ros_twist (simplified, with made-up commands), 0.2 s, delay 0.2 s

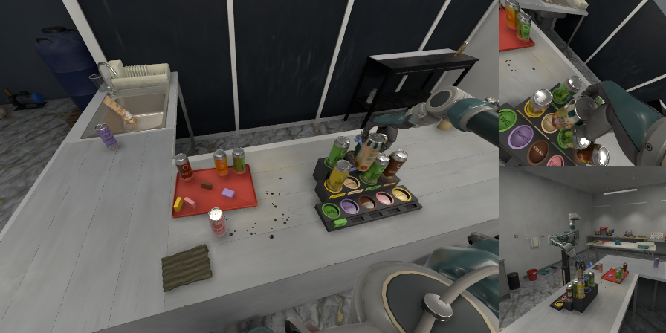R 383 -681 283, 0 0 -100, 100 -1 0, 48, tips 15 14 125, 24 78 126, 7 75 125, -10 43 56, -22 41 51. Base. Head -28 46. Camera 123 -47 719, 61 -32 -72, -47 -88 0

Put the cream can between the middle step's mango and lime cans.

twist: {linear: {x: 0.001, y: -0.003, z: -0.111}, angular: {x: -0.02, y: -0.01, z: -0.03}}
gripper: {position: 0.033}
thumb: {thumb_x: 0.000, thumb_y: 0.000, thumb_z: 0.000}
index: {index_x: 0.000, index_y: 0.000, index_z: 0.000}
middle: {middle_x: 0.000, middle_y: 0.000, middle_z: 0.000}
ring: {ring_x: 0.000, ring_y: 0.000, ring_z: 0.000}
little: {little_x: 0.000, little_y: 0.000, little_z: 0.000}
cmd_vel: {linear: {x: 0.000, y: 0.000}, angular: {z: 0.00}}
head: {pan: 0.00, tilt: 0.00}
